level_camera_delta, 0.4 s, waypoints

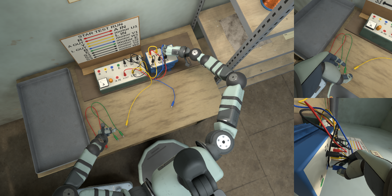R 97 1257 611, -45 60 66, -89 -33 -30, 0, tips 8 31 104, 13 49 105, 6 38 52, -8 36 47. L -191 1256 134, 66 65 38, 74 -65 -17, 17, tips 13 -19 104, 13 -60 105, 5 -37 62, -8 -34 56. Base. Camera 2268, 0 97 24, 100 0 0

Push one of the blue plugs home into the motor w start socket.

R491501500499500507501t505515494i502485494m500500501r500500500 L500500500500500500501t500500500i500500500m500500500r500500500 B500500500
